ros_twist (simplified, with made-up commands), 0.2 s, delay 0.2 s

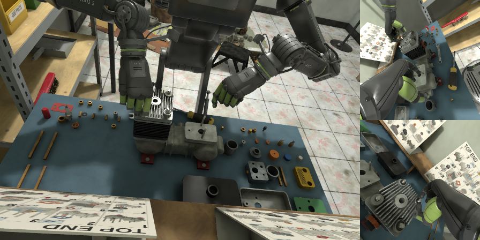R 468 -186 205, 4 -5 -100, 95 32 2, 7, tips 17 30 107, 18 62 108, 6 44 68, -10 41 60, -21 40 54. L 371 73 182, 0 0 -100, -31 95 0, 39, tips 15 -10 124, 15 -84 125, 7 -43 74, -10 -40 66, -21 -39 60. Base. Camera 892 -154 662, -66 13 -74, -1 98 18

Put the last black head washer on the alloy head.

right_twist: {linear: {x: 0.000, y: 0.000, z: 0.000}, angular: {x: 0.00, y: 0.00, z: 0.00}}
right_gripper: {position: 0.013}
right_thumb: {thumb_x: 0.000, thumb_y: 0.000, thumb_z: 0.000}
right_index: {index_x: 0.000, index_y: 0.000, index_z: 0.000}
right_middle: {middle_x: 0.000, middle_y: 0.000, middle_z: 0.008}
right_ring: {ring_x: 0.000, ring_y: 0.000, ring_z: 0.008}
right_little: {little_x: 0.004, little_y: -0.005, little_z: 0.006}
left_twist: {linear: {x: 0.000, y: 0.000, z: 0.000}, angular: {x: 0.00, y: 0.00, z: 0.00}}
left_gripper: {position: 0.039}
left_thumb: {thumb_x: 0.000, thumb_y: 0.000, thumb_z: 0.000}
left_index: {index_x: 0.000, index_y: 0.000, index_z: 0.000}
left_middle: {middle_x: 0.000, middle_y: 0.000, middle_z: 0.000}
left_ring: {ring_x: 0.000, ring_y: 0.000, ring_z: 0.000}
left_little: {little_x: 0.000, little_y: 0.000, little_z: 0.000}
cmd_vel: {linear: {x: 0.000, y: 0.000}, angular: {z: 0.00}}
